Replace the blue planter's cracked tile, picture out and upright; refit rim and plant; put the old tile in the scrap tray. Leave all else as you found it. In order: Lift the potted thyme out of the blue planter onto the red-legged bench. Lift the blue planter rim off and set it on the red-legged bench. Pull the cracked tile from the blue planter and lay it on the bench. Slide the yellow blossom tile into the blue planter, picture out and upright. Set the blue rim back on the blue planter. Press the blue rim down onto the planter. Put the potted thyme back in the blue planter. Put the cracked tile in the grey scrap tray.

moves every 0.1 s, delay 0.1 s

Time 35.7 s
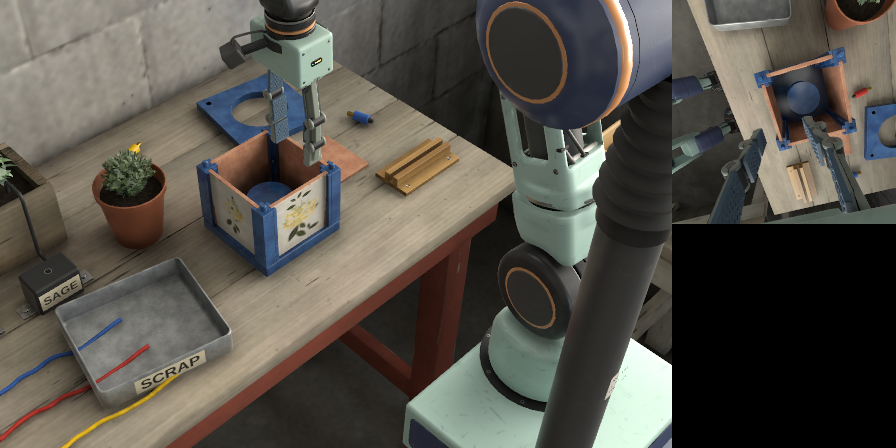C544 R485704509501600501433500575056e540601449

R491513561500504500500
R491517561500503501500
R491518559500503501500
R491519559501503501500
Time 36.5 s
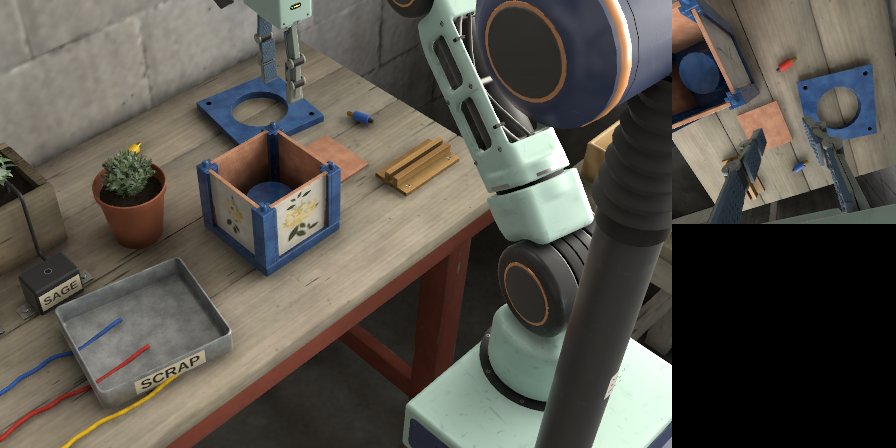C544 R479717556501600499440501580056e525628482

R495543534
R496544520502501501500
R498535508
R499523503
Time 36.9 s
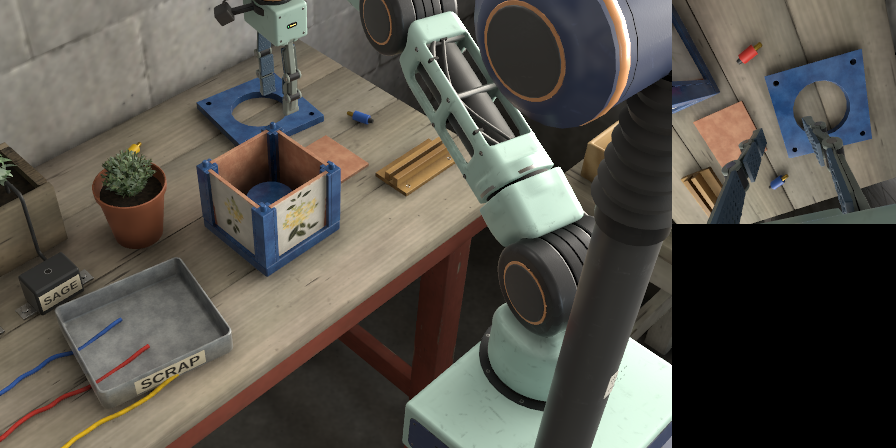C544 R477736569500600500442500582056e521649494

R500512501
hold
R500500500
hold
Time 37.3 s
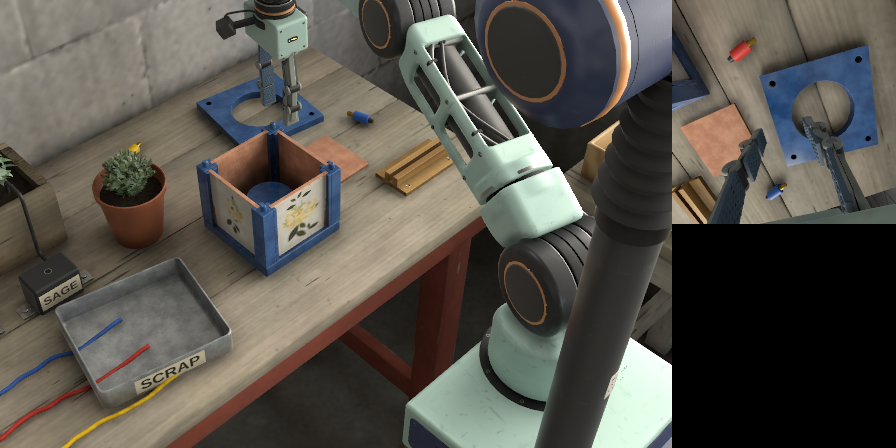C544 R477739569500600500442500582056e521650495

R500502500
R500509500
R500518500
R500522500
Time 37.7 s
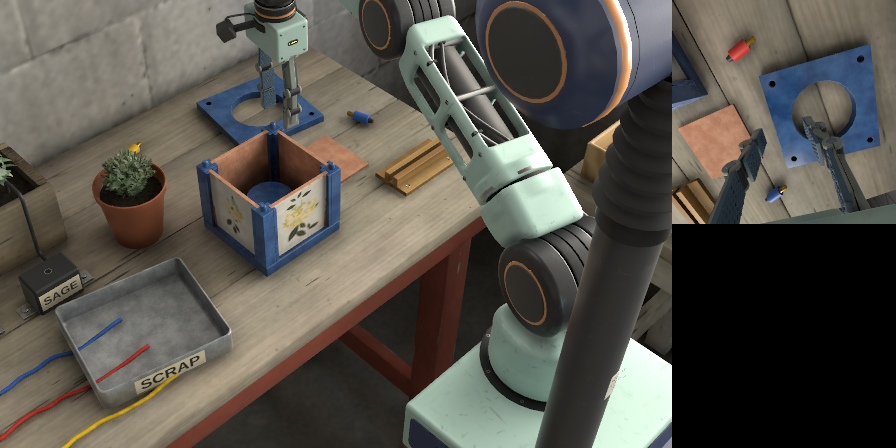C544 R477743569500600500442499582056e521651495

R501521500
R500515500500500500500
R500509500
hold
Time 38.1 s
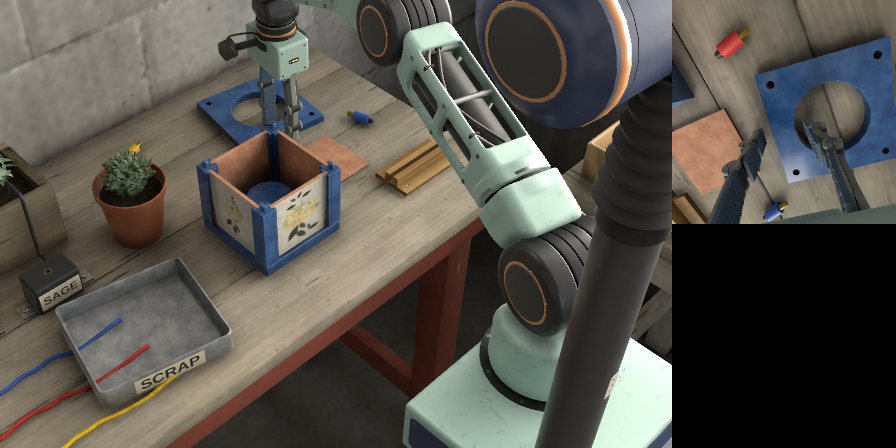C544 R477750569500600500442500582056e520654496

hold
R500500500500500500460
R500500500500500500460
R500500500500500500460
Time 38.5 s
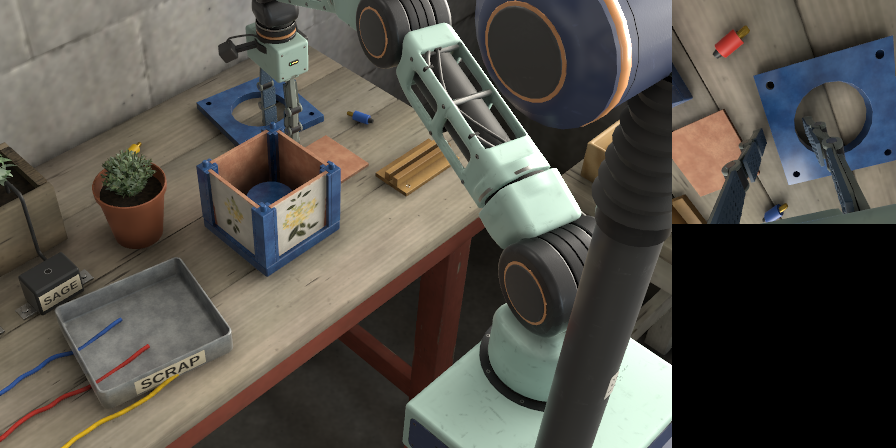C544 R477750569500600500442500582054e520654496

R500500500500500500460
R500500500500500500463
hold
hold
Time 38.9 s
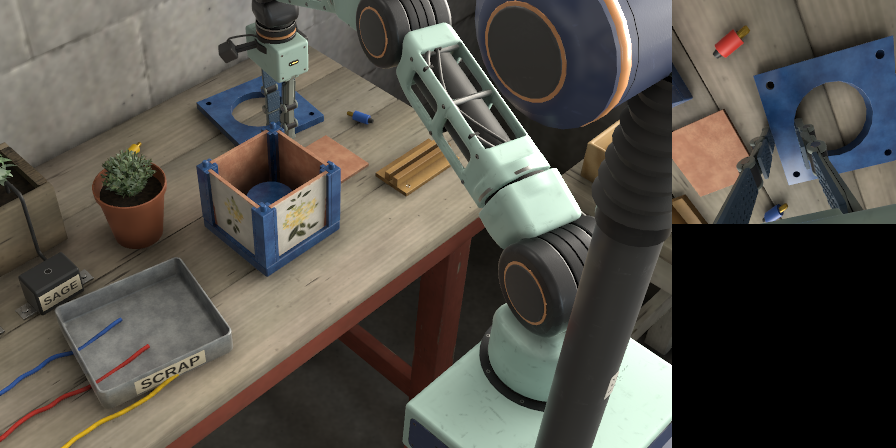C544 R477750569500600500442500582030e520654496

hold
hold
hold
R500490500
R500479500
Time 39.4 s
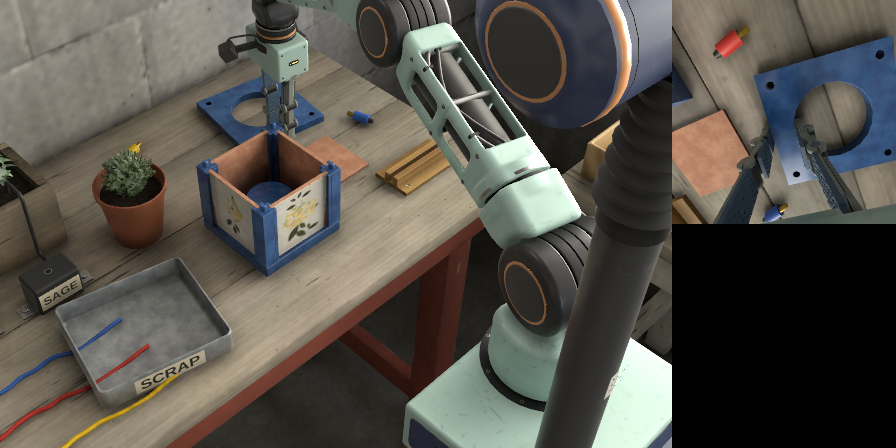C544 R477749569500600499442501582030e520654496

R499463499
R500452495
R501446489501499501500
R503449482
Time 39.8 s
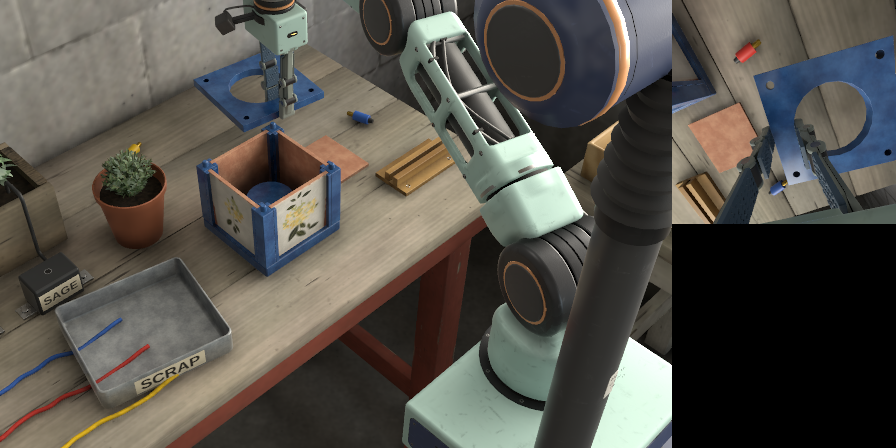C544 R477731566500600500442501581030e522644492

R504455473500499500500
R505461465501498500500
R506470457501497501500
R508478451500497501500
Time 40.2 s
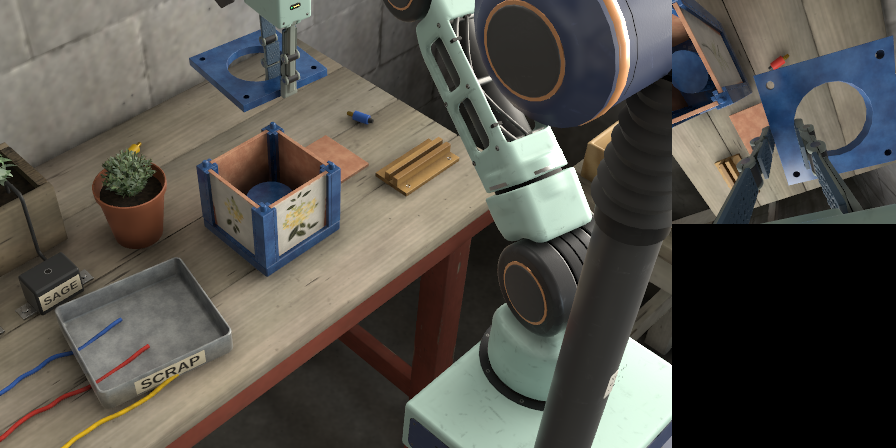C544 R479715552500600500440500580030e527625480

R509486449500498500500
R508492449500498500500
R508495447500497500500
R508496447500497500500
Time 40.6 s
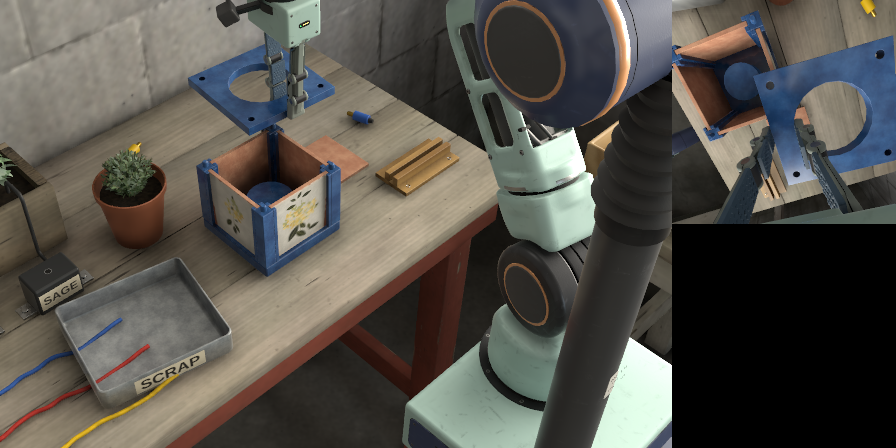C544 R483711530500600501437500577030e534610464

R508496447500497500500
R508496448500497501500
R507498450500497501500
R506501455500498500500
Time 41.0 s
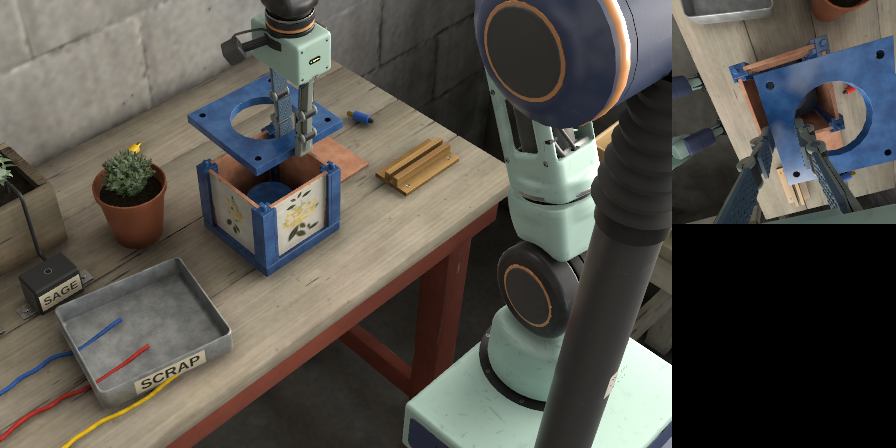C544 R486710507500600501433499574030e541601449

R504507472
R502512488499499500500
R501509497
R500503500
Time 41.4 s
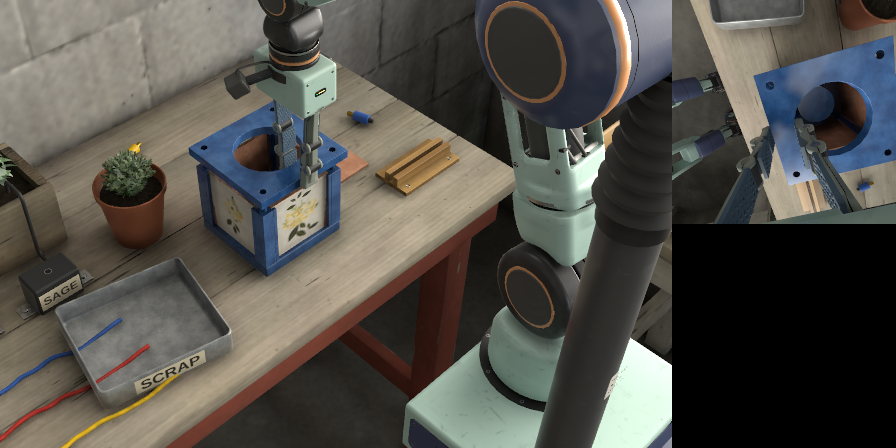C544 R487715499501600499432501573030e541600446

hold
R499498501502500502500
hold
hold
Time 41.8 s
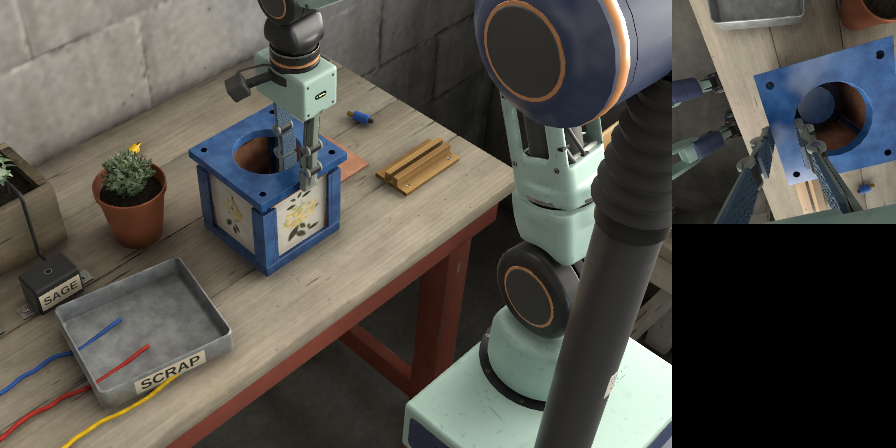C544 R487715499500600500432499573030e542600446

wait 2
R501499499
R501501499
R500503500501500500500
R500504500
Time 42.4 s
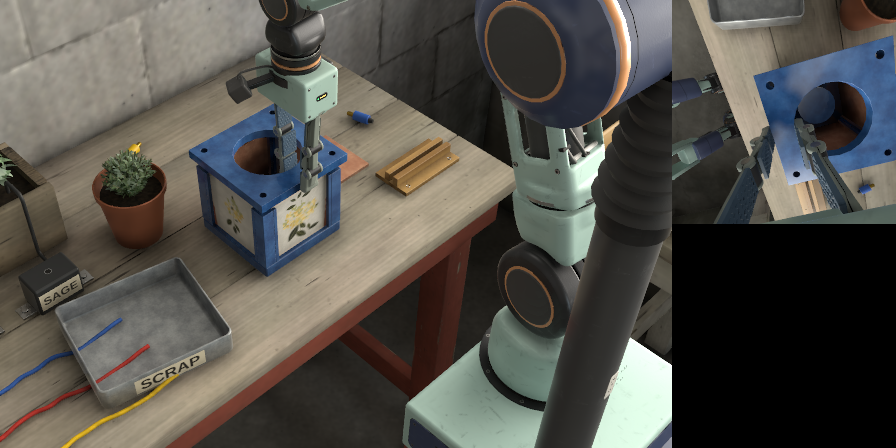C544 R487716499500600501432500573030e541600446

R499503500
R500503500
R500503500
R500503500
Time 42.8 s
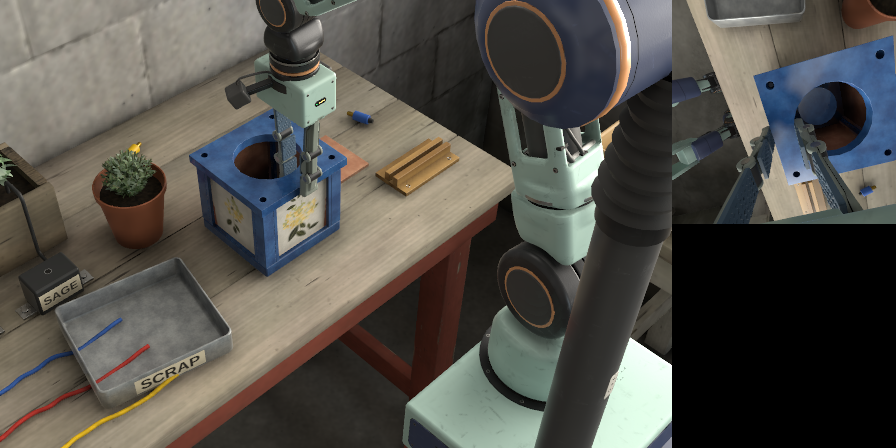C544 R487718499500600501432500573030e541601447

R500502500
hold
hold
hold
R500500500500500500532
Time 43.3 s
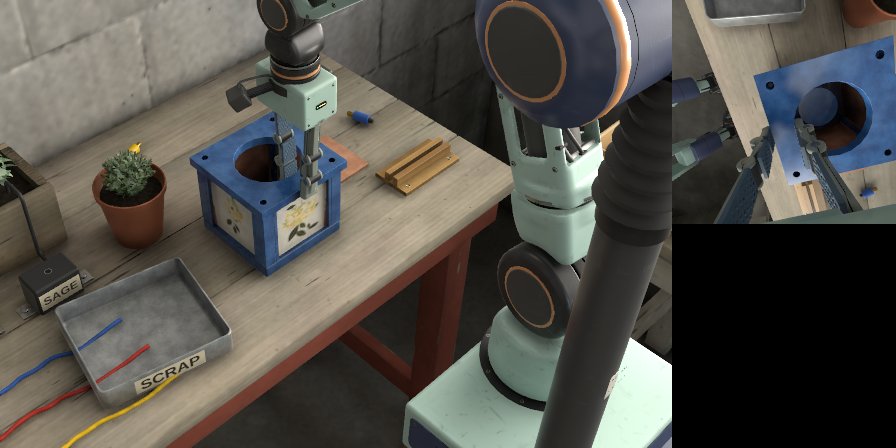C544 R487718499500600501432500573030e541601447

hold
hold
hold
hold
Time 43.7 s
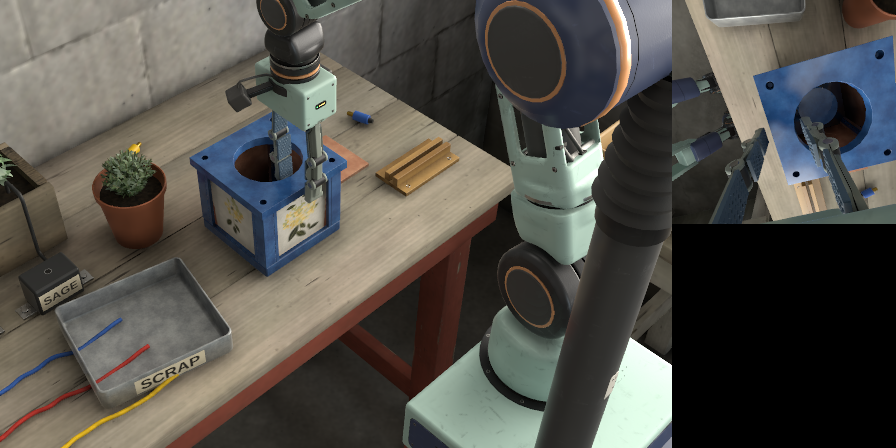C544 R487718499500600501432500573057e540601447

hold
R500499500500500500540
R500490500500500500540
R498481502500500500540
R487482513500500500540
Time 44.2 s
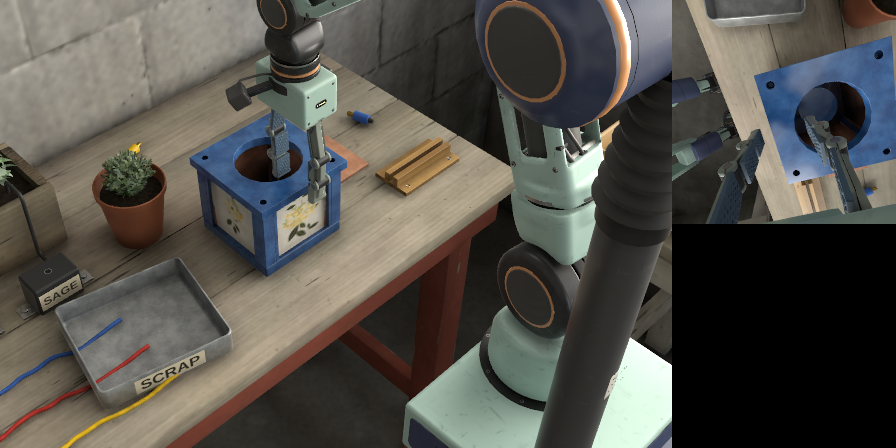C544 R487716499500600501432500573062e542600446

R476490525500500500540
R474500528499500499540
R479506523499500500533
R488513513
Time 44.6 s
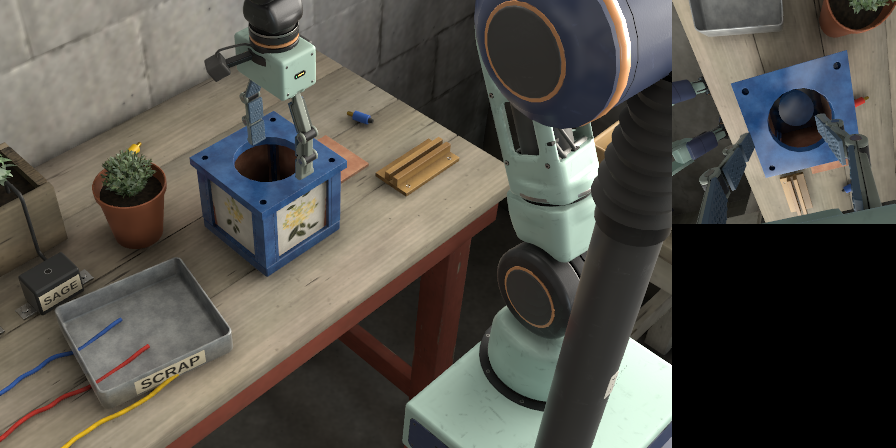C544 R478712509501600500432501573104e534605455

R496517505
R499516501e493503501
R500513500e494503500
R500512500
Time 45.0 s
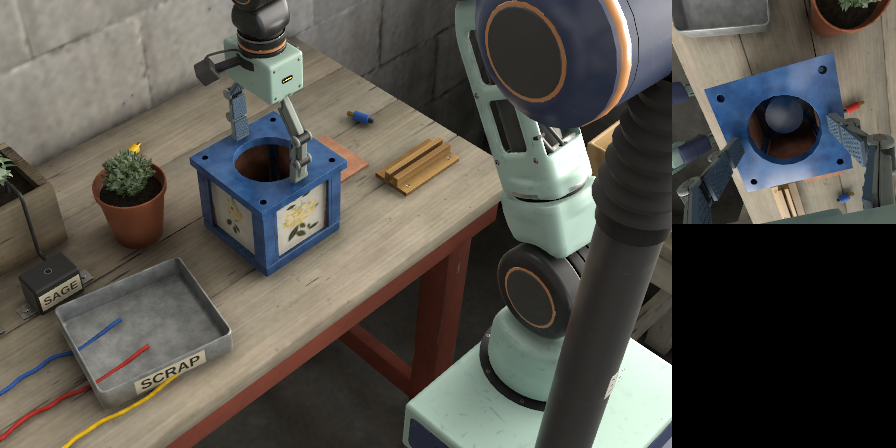C544 R476718511500600500432500573117e532607457

R500516500
hold
hold
R500506500500500500514
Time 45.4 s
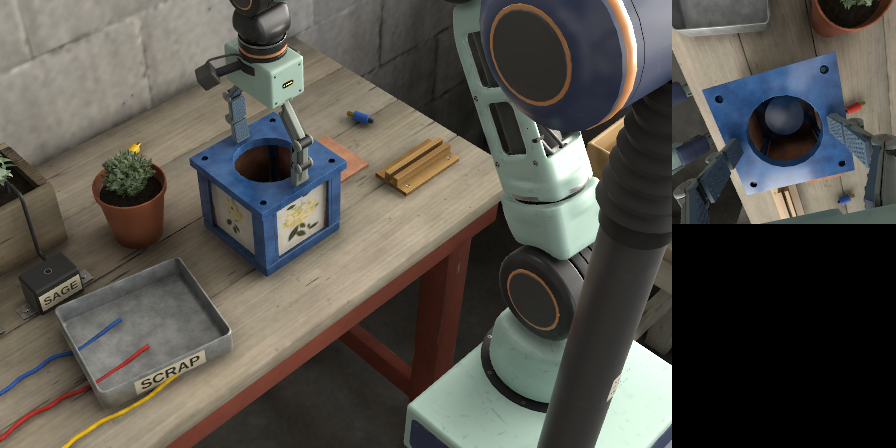C544 R476719511500600500432500573119e531608457

R499496500
R493479500
R484465499
R467473498
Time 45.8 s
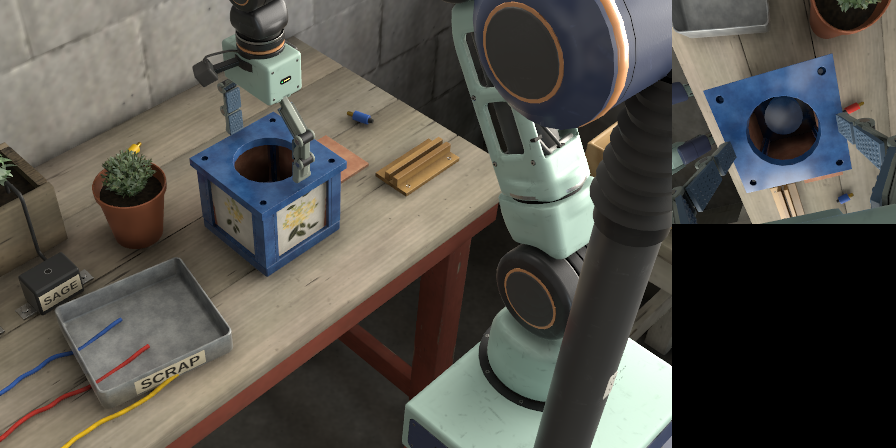C544 R474713511500600500432500573134e532607455

R452487497
R443498496
R442501497
R442502497
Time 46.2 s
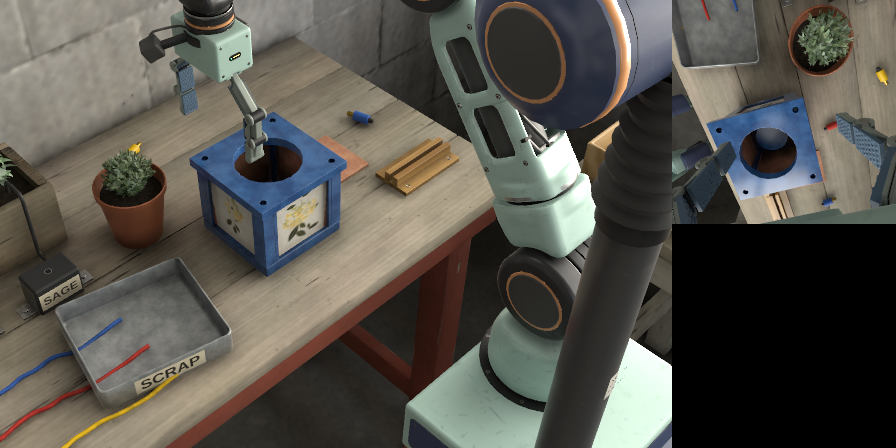C544 R453708510500600500432501573134e519615460

R444503497
R449503497
R458503498501499501500
R472506499
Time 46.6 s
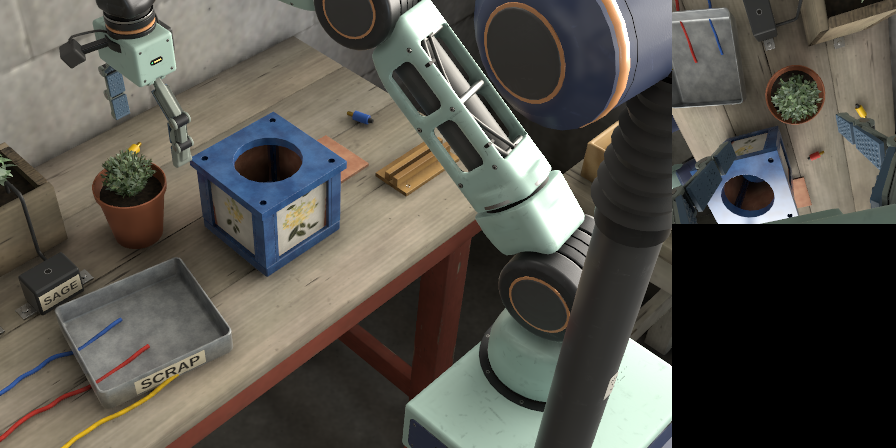C544 R431709509501600500432501573134e503630464

R486510500
R495508501
hold
hold
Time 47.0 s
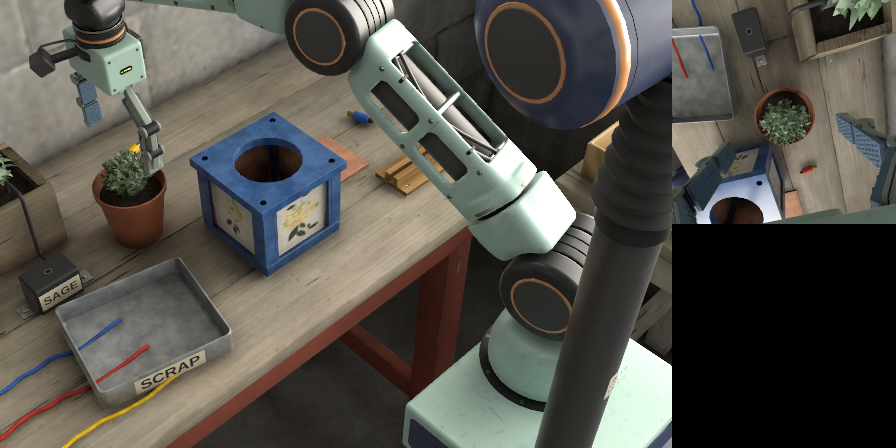C544 R425712509500600500431500573134e500633465

hold
R501509500
R501520500
R500532501499500500500
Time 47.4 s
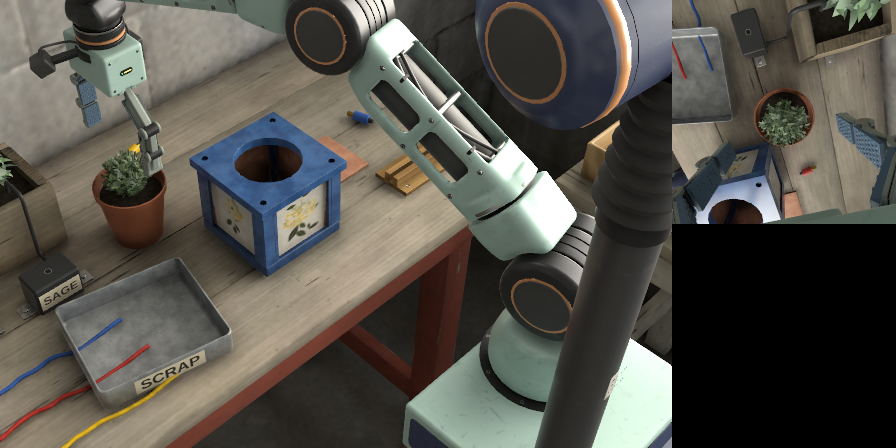C544 R425715509500600500431500573134e500634465

R500538501
R500535500
R500525500
R500515500
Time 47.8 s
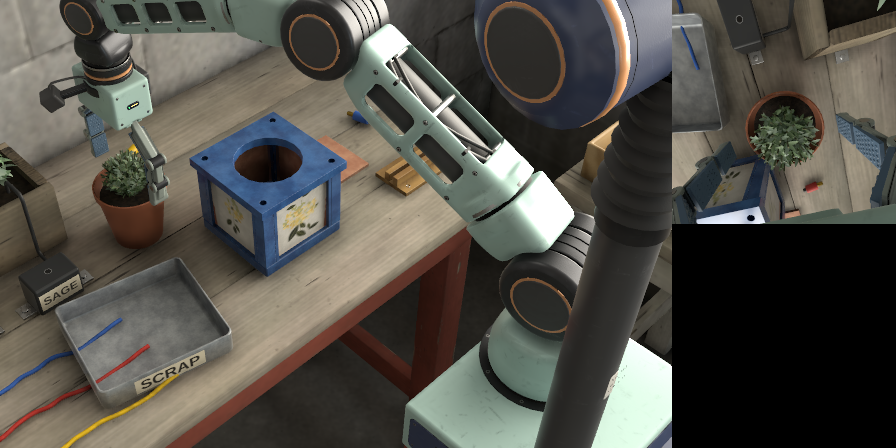C544 R425729509500600499431501573134e499638467

R500509500
R500504500
hold
hold
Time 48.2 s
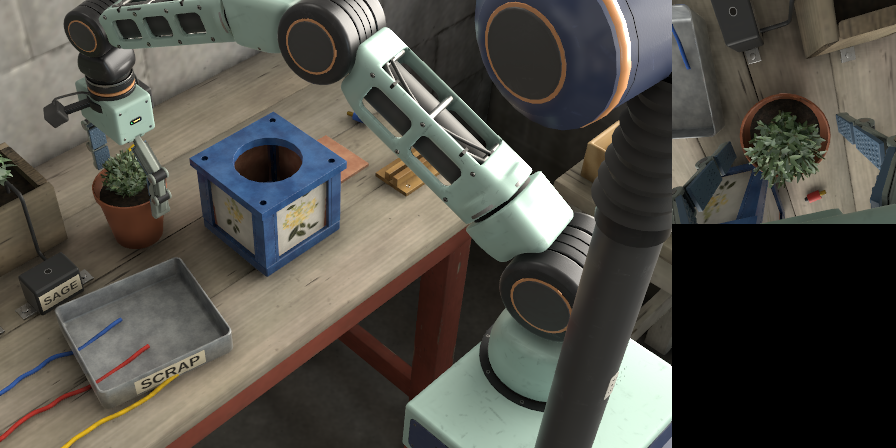C544 R425733509500600499431500573134e498638467

R500499500500500500466
R500500500
hold
hold
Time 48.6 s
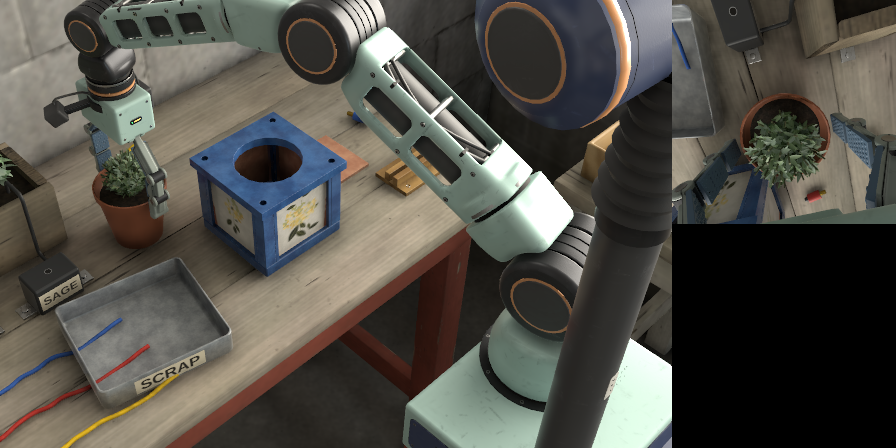C544 R425733509500600500431500573111e498638467

hold
hold
hold
R500500500500500500492
hold
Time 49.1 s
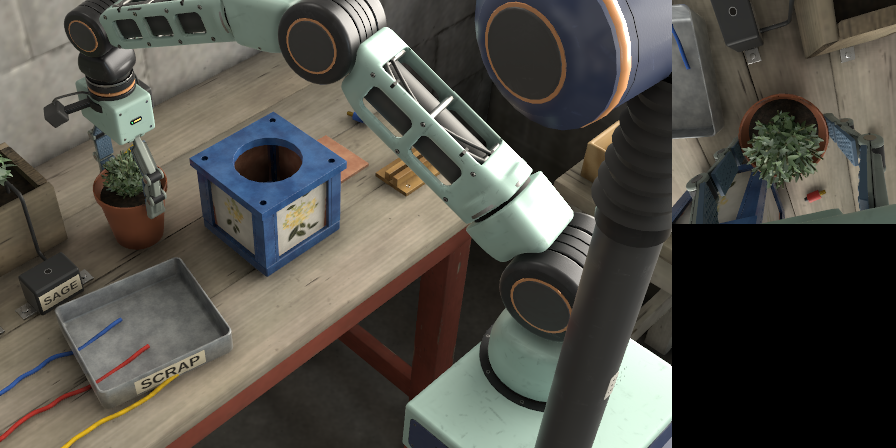C544 R425733509500600500431500573106e498638467

hold
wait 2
R500491500
R500480500
R500465500
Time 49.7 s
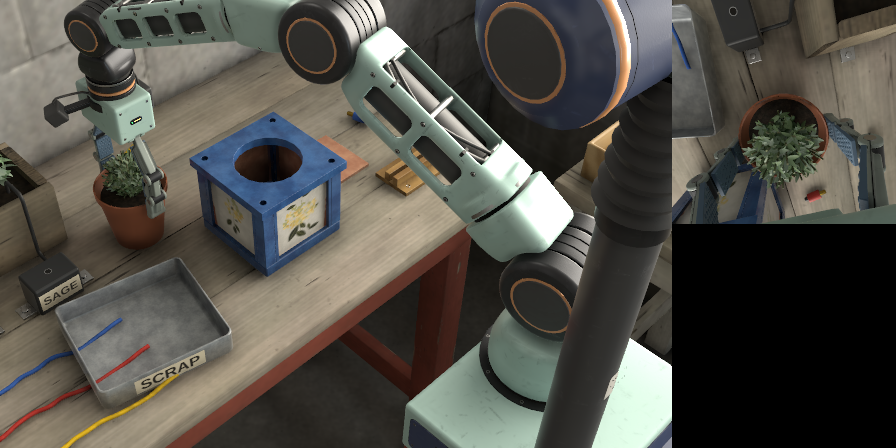C544 R425731509500600499431500573106e499637467

R500454500
R501449500
R503448499
R509449500
